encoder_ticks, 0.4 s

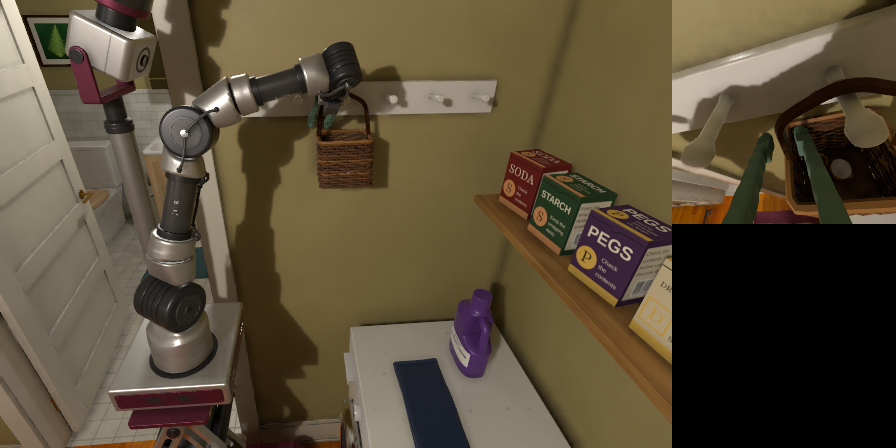R joints 124 -14 125 67 64 103 -75, 418 318 766, -15 76 -64, 99 11 -11, 29. Torso joints 368. Camera 371 -710 1048, 8 86 -51, 100 -9 0
3454,1886,3473,2810,2774,3220,1196,29,368

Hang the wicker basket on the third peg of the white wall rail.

3466,1888,3468,2811,2776,3231,1191,29,368
